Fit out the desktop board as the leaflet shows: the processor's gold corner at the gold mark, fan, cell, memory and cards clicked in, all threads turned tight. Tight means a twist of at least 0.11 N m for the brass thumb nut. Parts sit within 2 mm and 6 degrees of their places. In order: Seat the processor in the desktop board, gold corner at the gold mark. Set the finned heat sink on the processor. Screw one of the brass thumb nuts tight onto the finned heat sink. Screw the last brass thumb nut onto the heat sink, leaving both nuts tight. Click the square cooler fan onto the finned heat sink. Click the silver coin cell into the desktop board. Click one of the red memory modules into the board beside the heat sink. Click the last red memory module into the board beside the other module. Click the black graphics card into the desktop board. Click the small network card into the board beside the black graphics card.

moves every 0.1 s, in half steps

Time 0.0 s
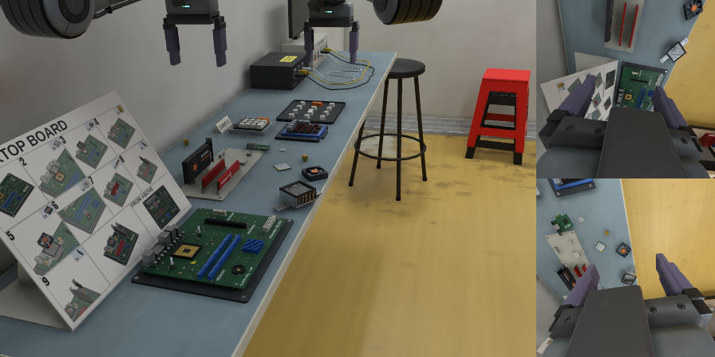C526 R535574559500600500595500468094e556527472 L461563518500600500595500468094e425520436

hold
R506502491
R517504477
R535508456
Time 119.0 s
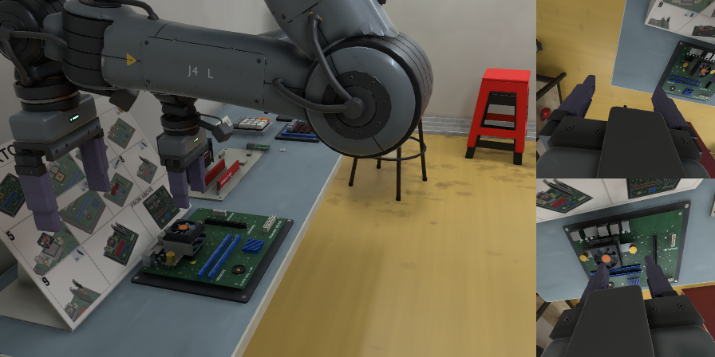C526 R459614465500600499531501595059e537544510 L438577390500600500527500596094e522535358

R536504602
R539512607e559476499
R541516609e552478495
R539516611502502500500
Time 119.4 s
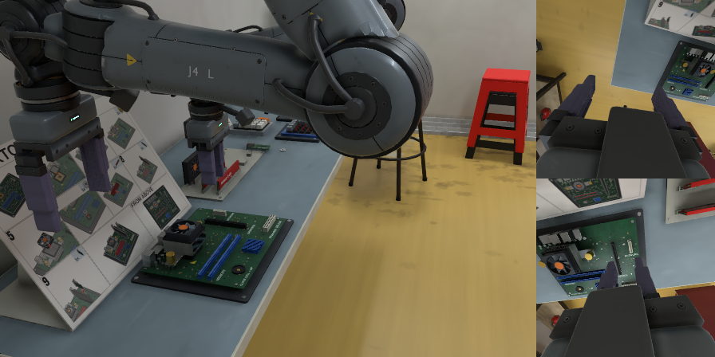C526 R469615491500600499531501595030e551539508 L438577390500600500527500596094e522535358

R539516609
R539516609
R541516611e511494494
R541516609e504496511
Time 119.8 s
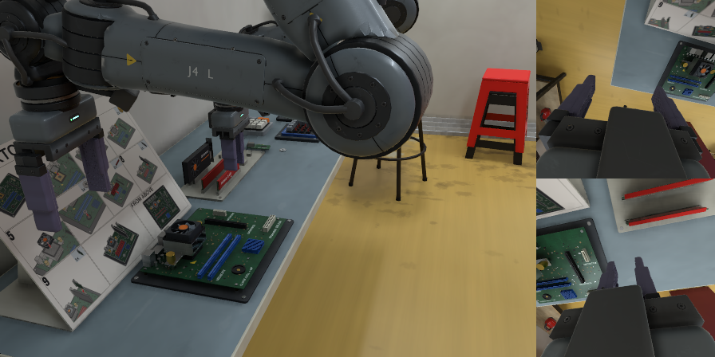C526 R477619515499600500532501595030e557536505 L438577390500600500527500596094e521535358

R539516611500502500500e502496525
R539516611
R539516611
R539516609
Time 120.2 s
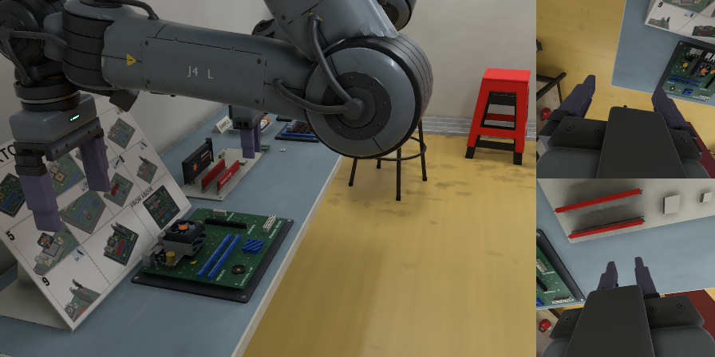C526 R485622536499600499532501595030e557535512 L438577390500600500527500596094e522535358

R539516609
R541516609
R541516609
R539514607
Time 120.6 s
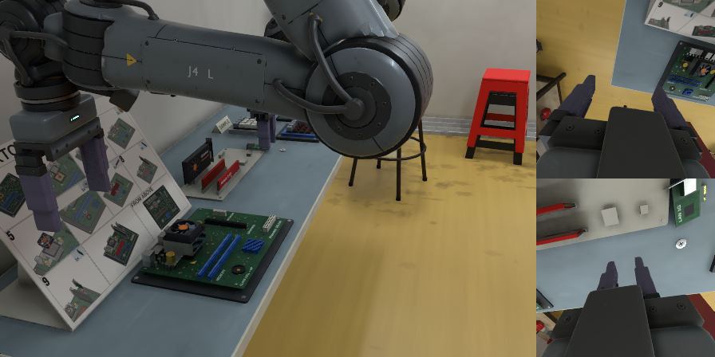C526 R495626563499600499532501595030e556532524 L438577390500600500527500596094e522535358

R538516605502502500500
R535518598
R527526574
R517530550
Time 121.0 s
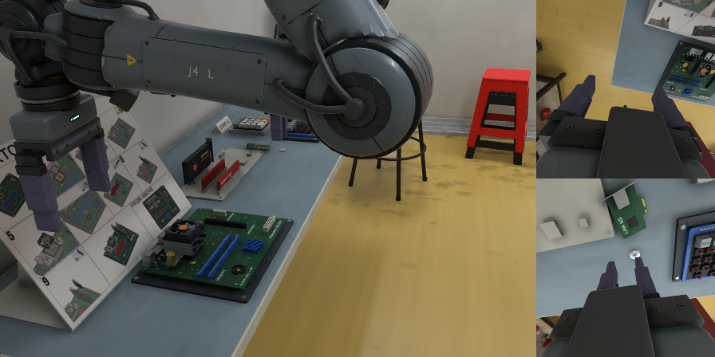C526 R502630584499600500533501594030e551529535 L438577390500600500527500596094e522535358

R510520522
R503506505
hold
R500500500
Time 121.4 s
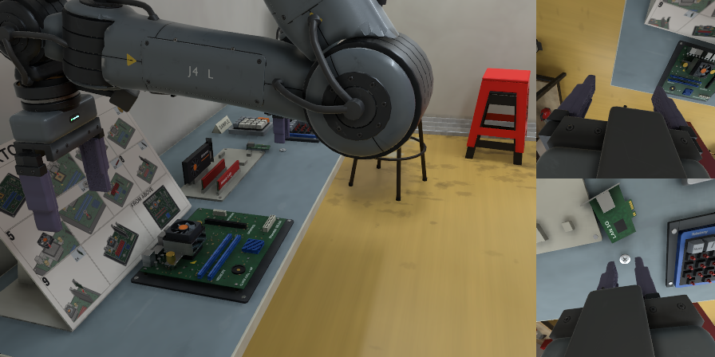C526 R504633587499600500533500594030e549529537 L438577390500600500527500596094e521535358

hold
hold
R498516498
R498532498498500498500
R498534498
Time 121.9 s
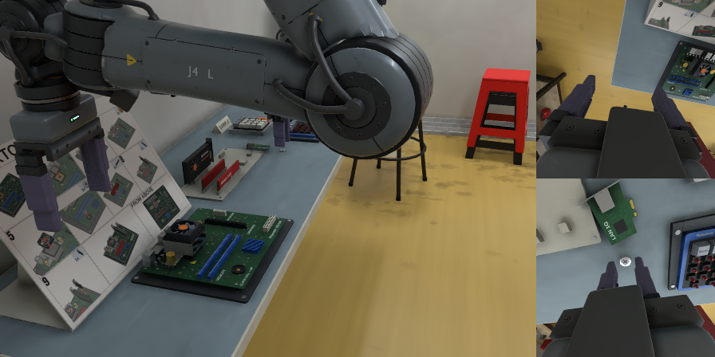C526 R504637586500600499533501594030e547530537 L438577390500600500527500596094e521535358

R500526500
R502518500
R500510500
hold
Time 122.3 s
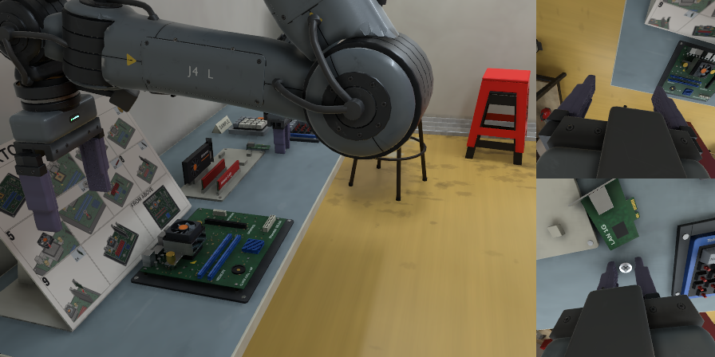C526 R504641586500600499533501594030e545531538 L438577390500600500527500596094e521535358

R498502500502500500484
hold
hold
R500502502
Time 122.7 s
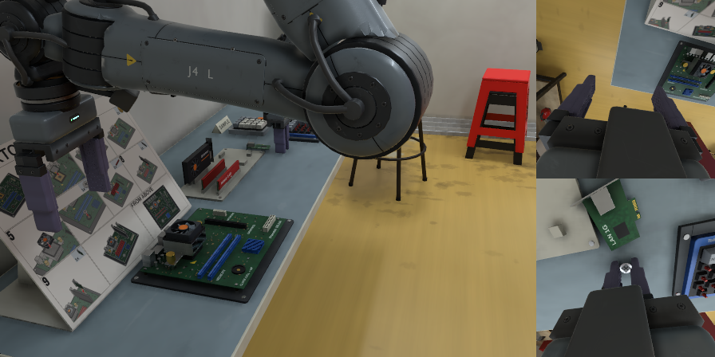C526 R503641586500600500533500594019e545531537 L438577390500600500527500596094e521535358

hold
hold
R500502498500500500494
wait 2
R501470496
R500440488
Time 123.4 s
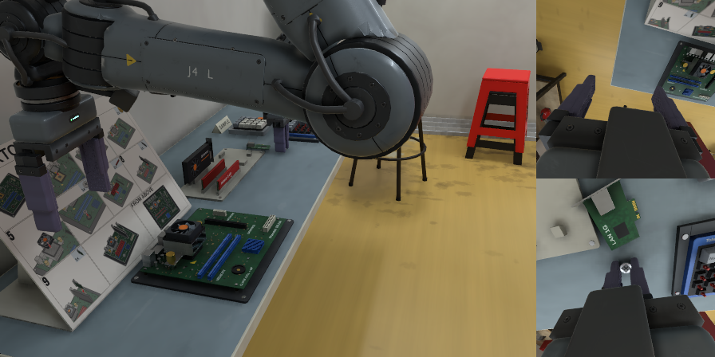C526 R503638586500600500533500594018e547530537 L438577390500600500527500596094e521535358

R499428473
R492430454
R488444431
R487460414e530506449
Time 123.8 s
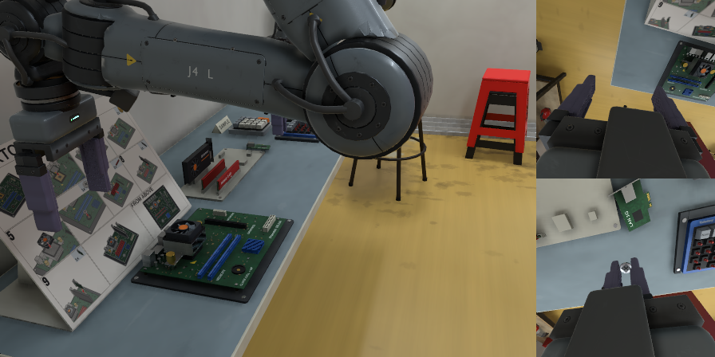C526 R502624577500600501533499594018e556528531 L438577390500600500527500596094e521535358

R484478397e526510438
R483488385e526508436
R482494379e524506433
R482498379e523504433
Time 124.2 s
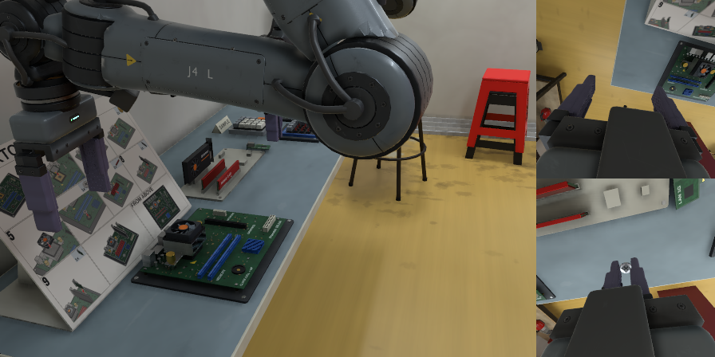C526 R498620553500600500533500594018e562530517 L438577390500600500527500596094e521535358

R481500381
R481498381
R481498381500498500500
R481498381
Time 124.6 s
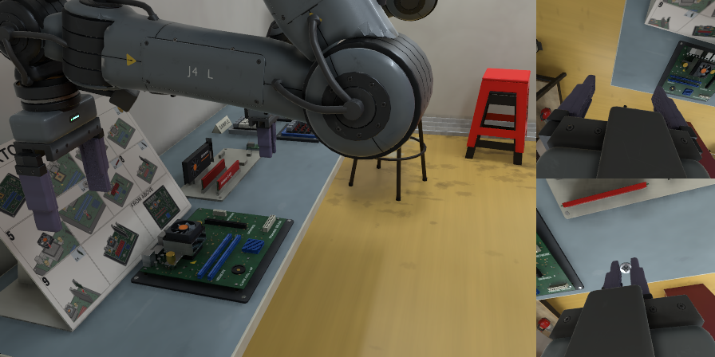C526 R494620526500600500533500595018e567528505 L438577390500600500527500596094e521535358

R481498381
R481498383500500502500
R481498383
R481498381
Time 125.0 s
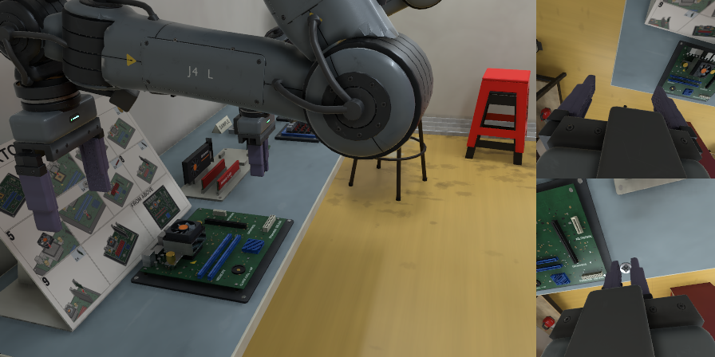C526 R490619500500600501532500595018e570525511 L438577390500600500527500596094e521535358

R482498379
R482498377
R482500377498500500500
R484500377
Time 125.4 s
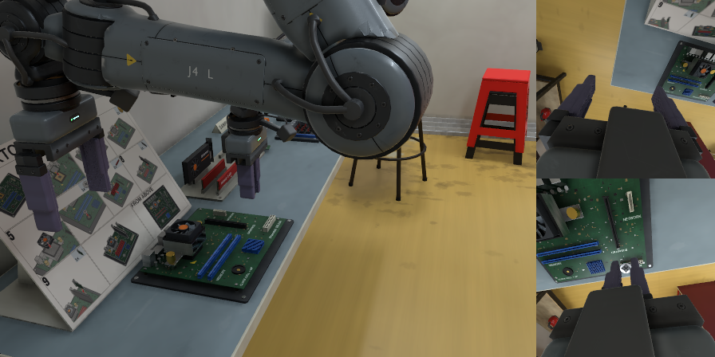C526 R486619474500600501533499595018e553533526 L438577390500600500527500596094e521535357

R486502379
R486506386
R487516396
R490530413
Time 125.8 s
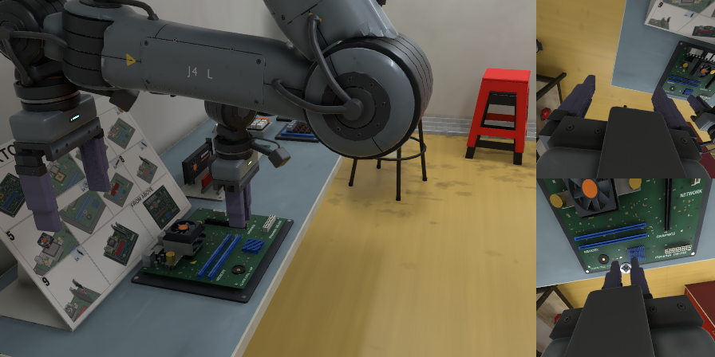C526 R482621450500600501532500595018e533543520 L438577390500600500527500596094e521535357

R492546433
R496554455
R498548477e494506468
R499536492
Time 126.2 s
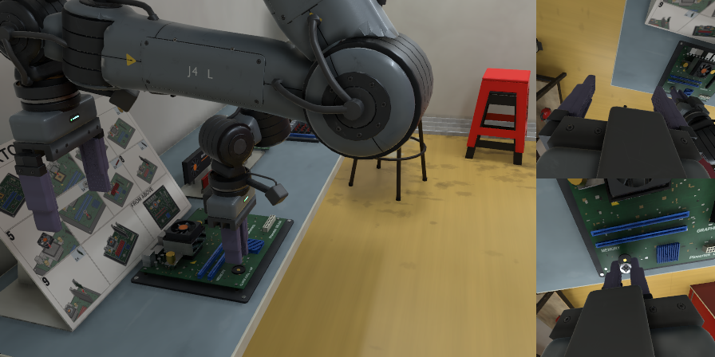C526 R481632439500600500532500595018e529547509 L438577390500600500527500596094e521535358

R498520502
hold
R502500500
hold
hold
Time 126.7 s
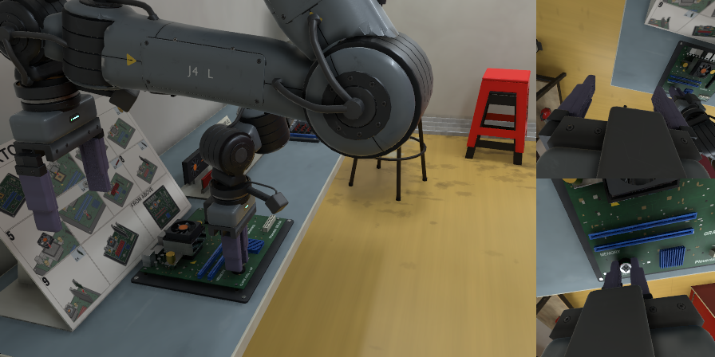C526 R481634439500600500532500595018e529547508 L438577390500600500527500596094e521535358

R500508498
R500514498
R500510498
hold
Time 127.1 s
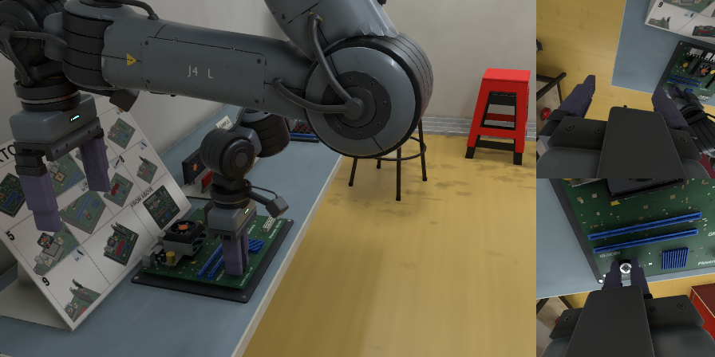C526 R481636439500600500532500595018e529547507 L438577390500600500527500596094e521535358

hold
hold
R500500500500500500510
R500500500500500500507
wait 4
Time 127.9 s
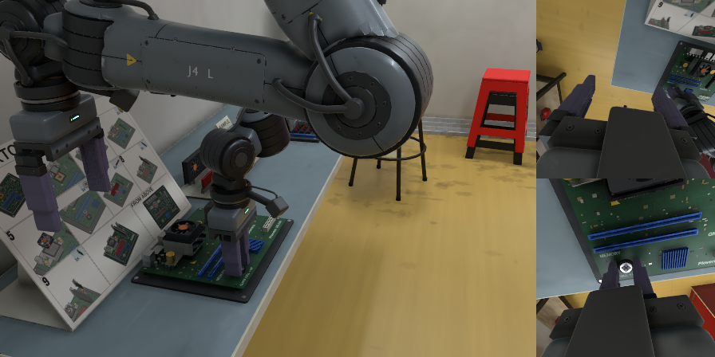C526 R481636439500600500532500595025e529547507 L438577390500600500527500596094e521535358

hold
R500496500
R500490500500500500487
hold
hold
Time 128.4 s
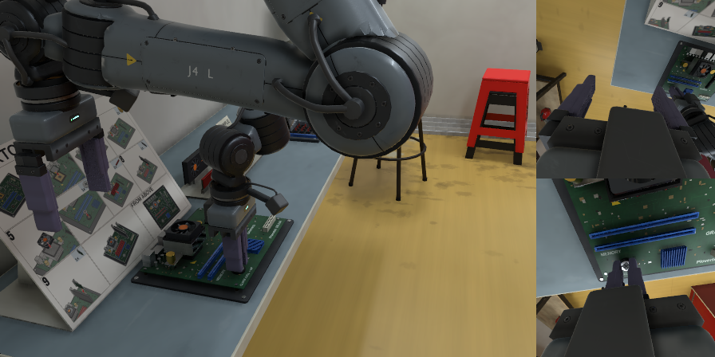C526 R481635439500600500532500595012e529547507 L438577390500600500527500596094e521535358

hold
hold
R500506500
R500512500
R500514500
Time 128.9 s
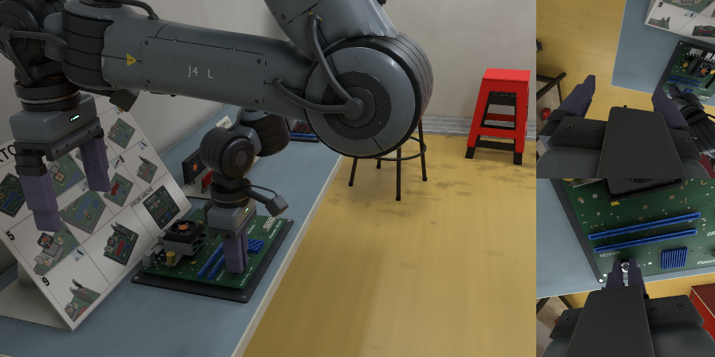C526 R481636439500600500532500595012e529547507 L438577390500600500527500596094e521535358

R500514500
R500516500
hold
hold
R500488502
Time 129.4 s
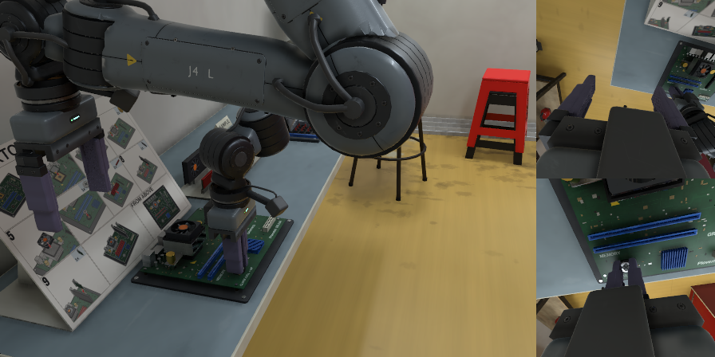C526 R481636439500600500532500595012e529547506 L438578390500600500527500596094e522535358

R499460508
R497442526
R493442550500496500508
R489456573500478500500
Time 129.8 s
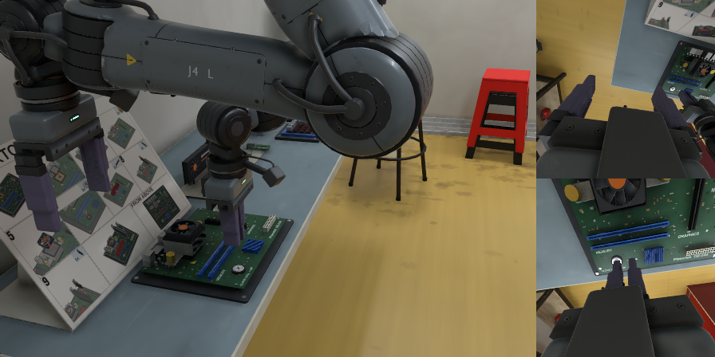C526 R480624446500600500529500596012e531545514 L438577390500600500527500596094e521535358

R486472589500458500500
R485486603500444500500
R482494609500436500500
R481498612500434500500
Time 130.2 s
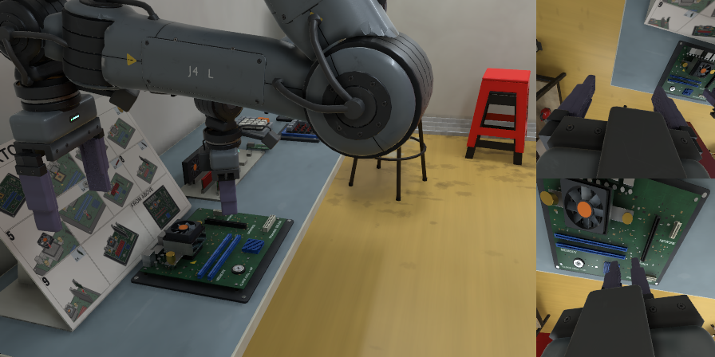C526 R476621469500600500486500599020e543539521 L438577390500600500527500596094e522535358

R481500612500434500500
R483500613502436500500
R481500612502438502500
R481500614500440500500e500504490
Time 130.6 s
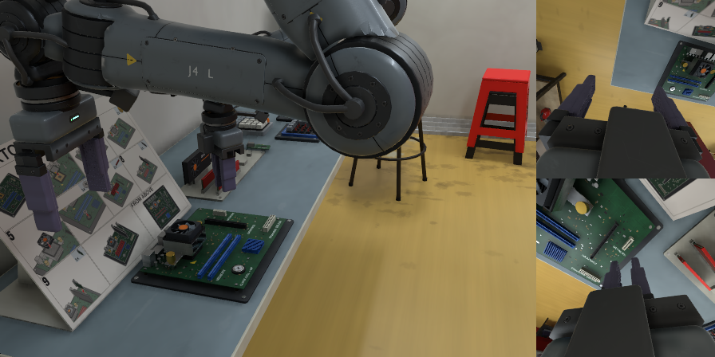C526 R473621494500600500441500581020e552536517 L438577390500600500527500596094e522535358

R485500613500444500500e484510499
R485500613502452500500e477508516
R492504612502456498500e473502538
R494508611500452498500
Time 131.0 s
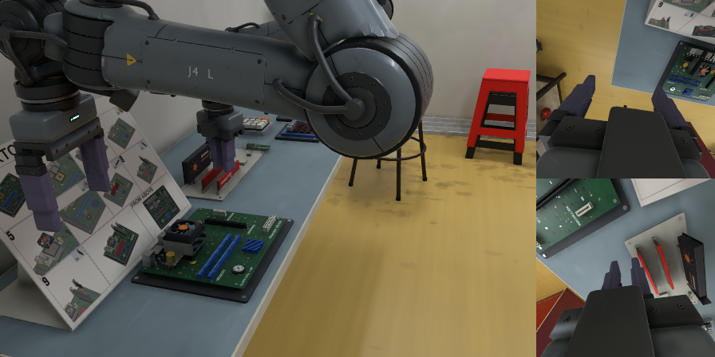C526 R470622518500600500415500553020e548537521 L438577390500600500527500596094e521535358

R499512606500448500500
R501520584500462500500
R502528553500482500500
R500520522
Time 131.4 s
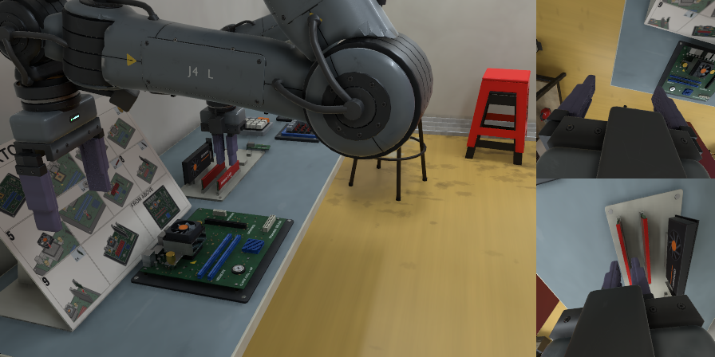C526 R470626534500600500405500532020e544533535 L438577390500600500527500596094e522535358

hold
hold
hold
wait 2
R500518498
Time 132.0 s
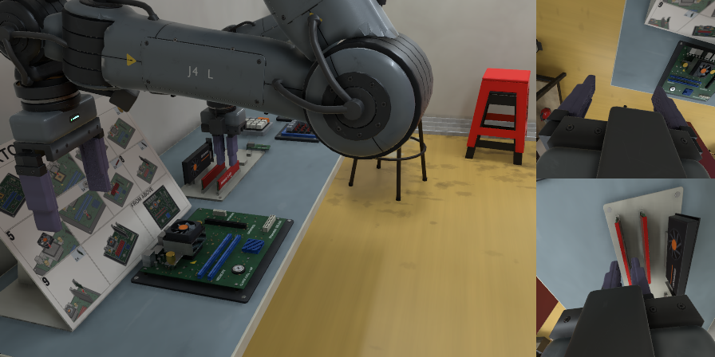C526 R470626534500600500405500532020e544533535 L438577390500600500527500596094e521535358

R502532498500498498500
R500534498
R500528500
R500518500
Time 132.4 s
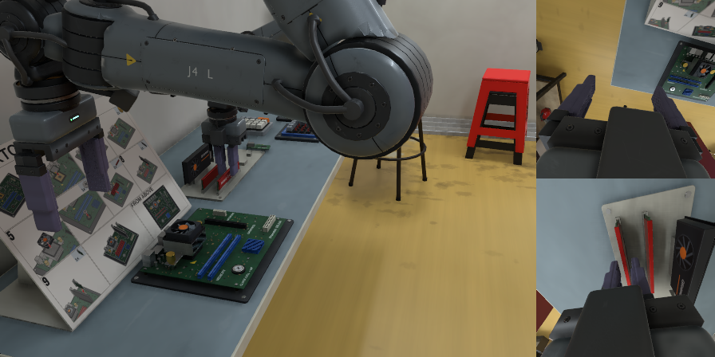C526 R470633534501600500405501531020e542534535 L438577390500600500527500596094e521535358

R500510500
hold
hold
R500500500500500502480
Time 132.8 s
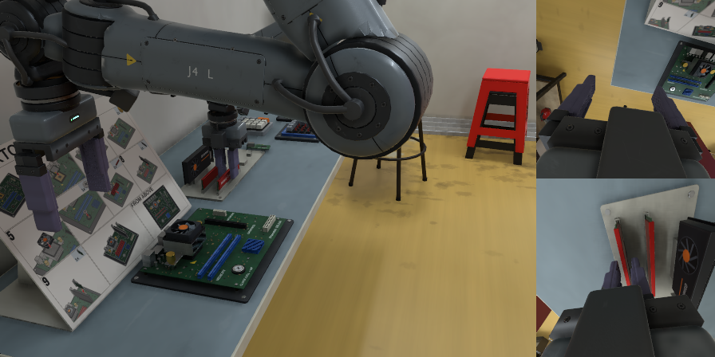C526 R470635534501600500405501531020e541534535 L438577390500600500527500596094e521535358

hold
R502500500500500500500
hold
hold
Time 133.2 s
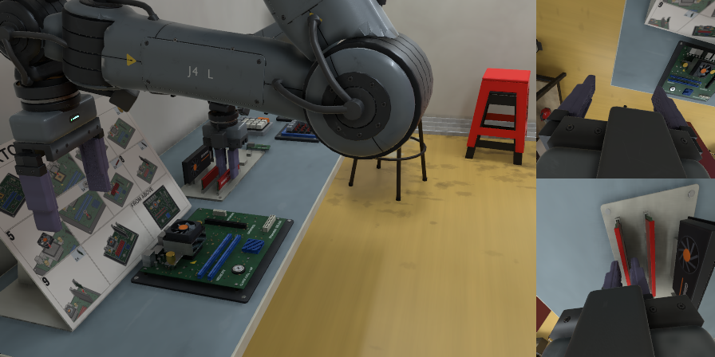C526 R470635534500600500405500531012e542534535 L438577390500600500527500596094e521535358

hold
hold
hold
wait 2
R501468496
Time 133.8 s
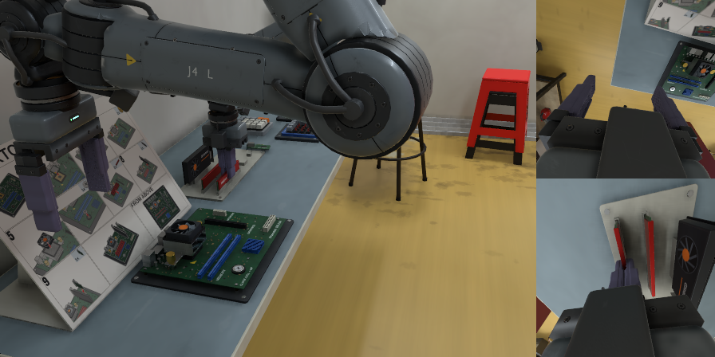C526 R470635534500600500405500532004e542534535 L438577390500600500527500596094e521535358

R501438492e516498491
R500426476
R500428457
R498440433
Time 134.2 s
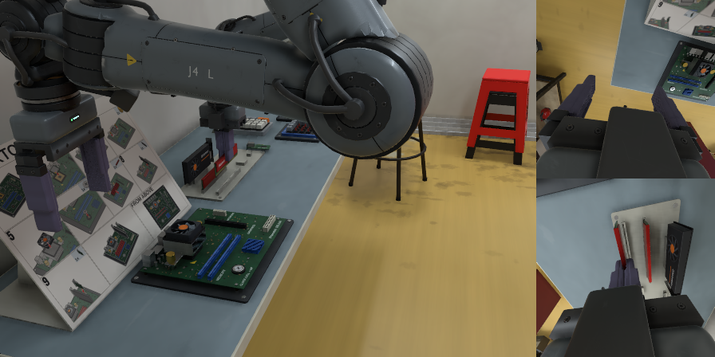C526 R470620529500600500405500531004e545534532 L438577390500600500527500596094e521535358

R500456413
R499476394
R499488382e497524436
R498496378
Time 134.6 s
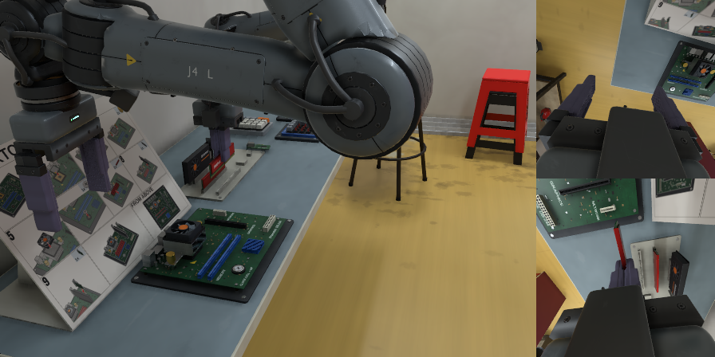C526 R470613507500600500405500531004e545539521 L438577390500600500527500596094e521535358

R498498376
R498498380
R500500378
R500504378
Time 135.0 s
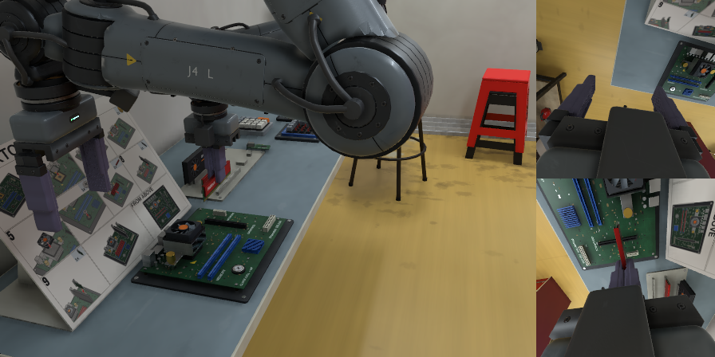C526 R470613480500600500405500532004e541541517 L438577390500600500527500596094e521535358

R499508384
R499518394
R501532409
R500548433
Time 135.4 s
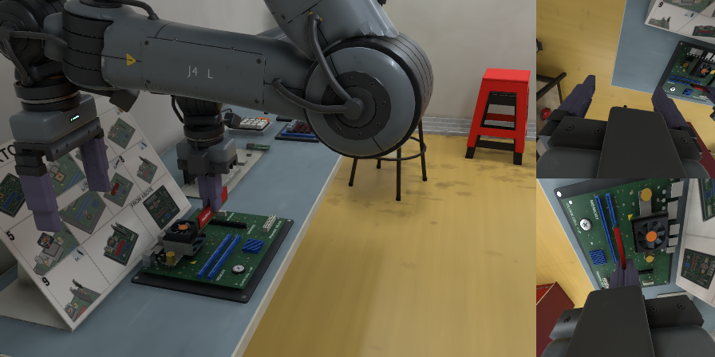C526 R470617457500600501405500532004e527545518 L438577390500600500527500596094e521535357

R500556455
R500550478
R501538492
R502520500
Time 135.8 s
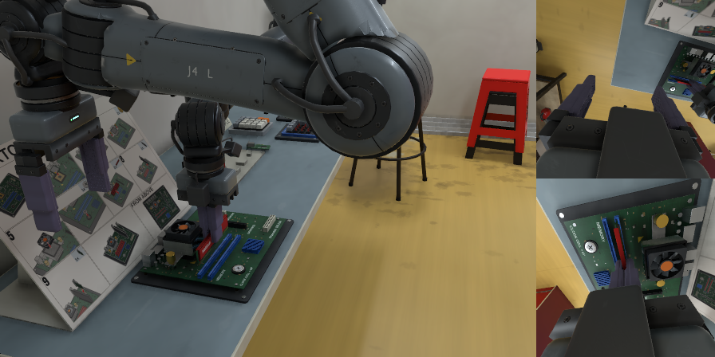C526 R470628450500600500405500532004e515546520 L438577390500600500527500596094e521535358

R500506500
hold
hold
hold
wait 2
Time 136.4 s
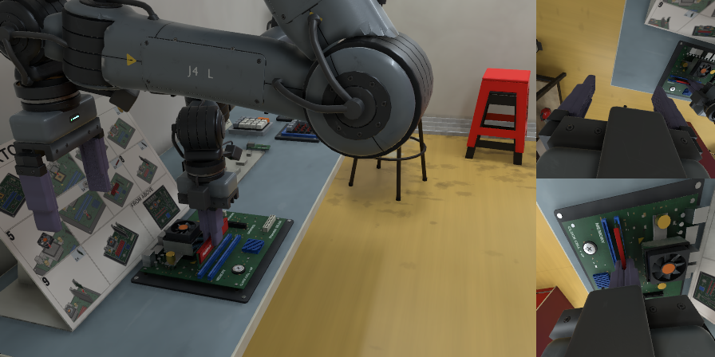C526 R470629450500600500405500531004e515546520 L438577390500600500527500596094e521535358

R502508500
R502516500
R500520500
R500522500
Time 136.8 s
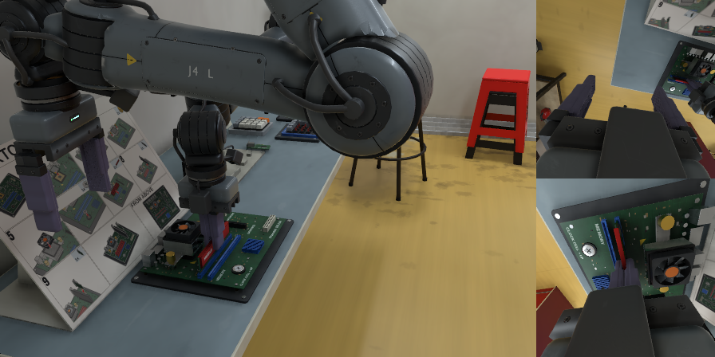C526 R470631450500600500405500531004e513545520 L438577390500600500527500596094e521535358

R500528500
R500534500
R500532500
hold
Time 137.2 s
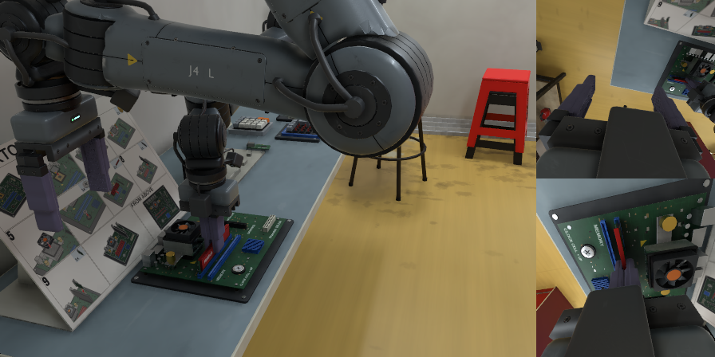C526 R470632450500600500405500532004e512545520 L438578391500600500527500596094e522535358

hold
R500512500
R500500500
R500498500
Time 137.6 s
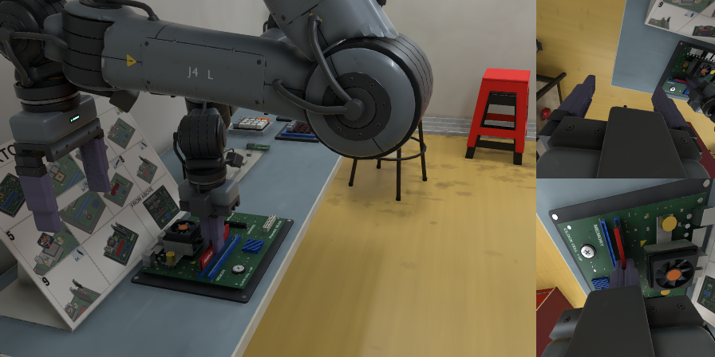C526 R470632450500600500405500532004e513546521 L438578390500600500527500596094e521535358

hold
hold
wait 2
R500500500498500500510
R500500500498500500505
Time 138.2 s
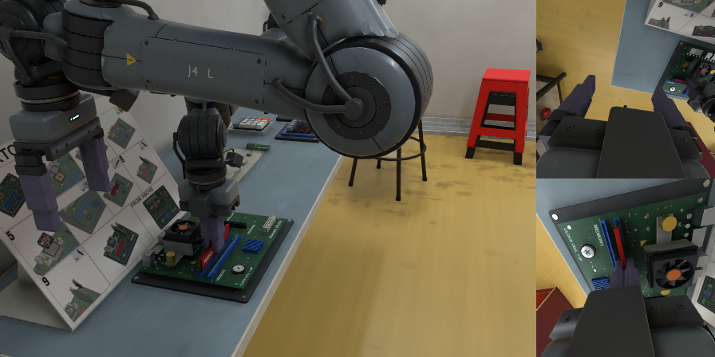C526 R470632450500600500405500532004e513546520 L438577390500600500527500596094e521535358

hold
hold
hold
hold
R500496500
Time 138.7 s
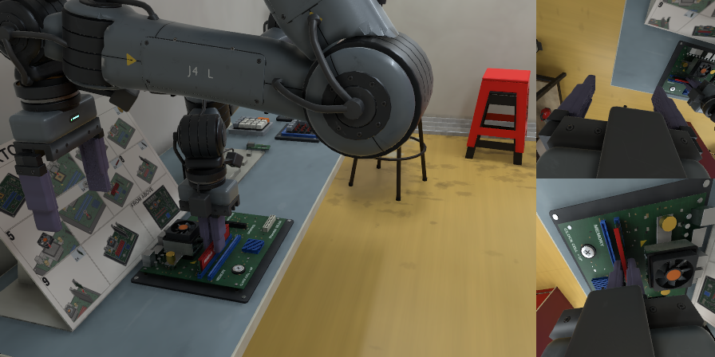C526 R470632450500600499405501532009e513545521 L438577390500600500527500596094e521535358

R500472498
R500446502
R498438522
R495446548502500500511
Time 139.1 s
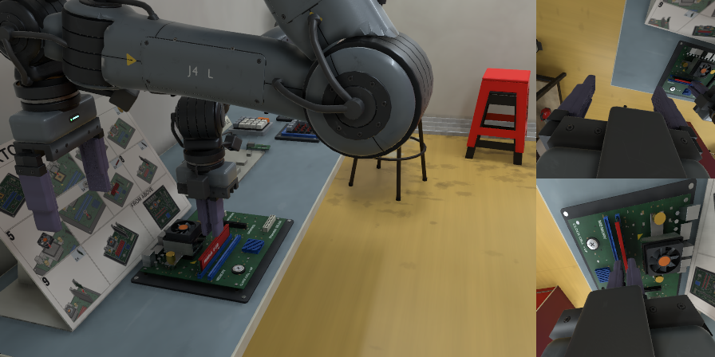C526 R470623452500600499405501532009e520545519 L438577390500600500527500596094e521535358

R491466580
R489486604
R489500616e537482531
R487508616
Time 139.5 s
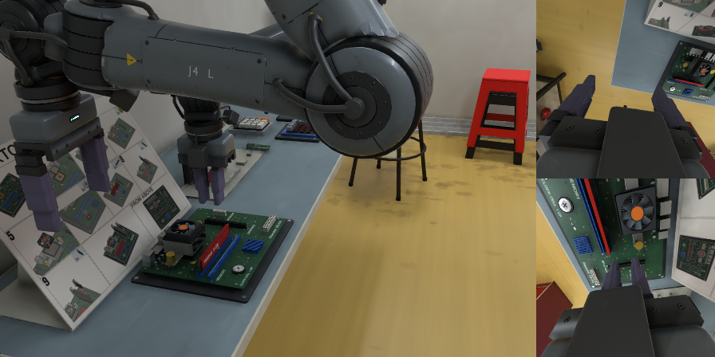C526 R468618473500600499405500532020e532542523 L438577390500600500527500596094e522535358

R485510617
R488510620
R488508618
R486508617
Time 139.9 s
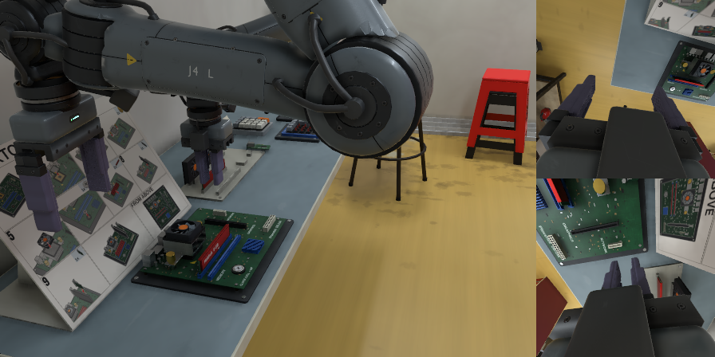C526 R465620495500600500405500532020e534537533 L438577390500600500527500596094e522535358

R486508617
R486508617
R487510614
R488512608
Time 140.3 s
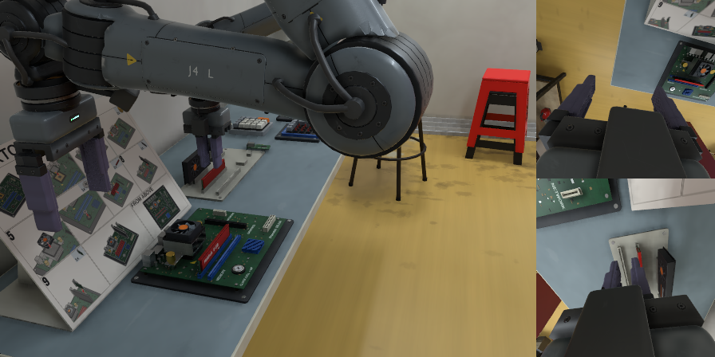C526 R462622524500600500405500531020e532531545 L438577390500600500527500596094e522535358

R491520584
R494528554
R498520524
R499506508
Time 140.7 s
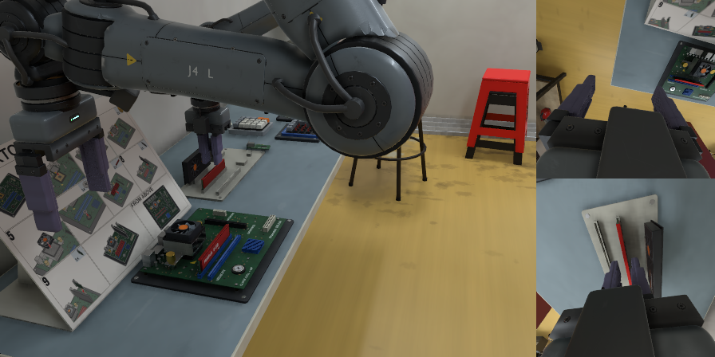C526 R461627537500600499405500532020e530529548 L438577390500600500527500596094e522535358

hold
hold
hold
hold
R502516498
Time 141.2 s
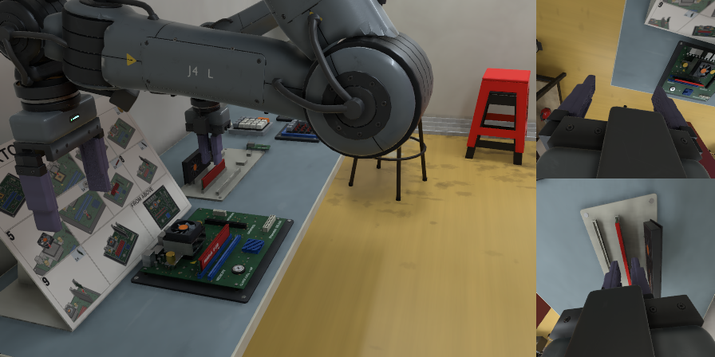C526 R460627538500600500405500532020e530528549 L438577390500600500527500596094e521535358

R502532498
R500534498
R500528500502502500500
R500518500
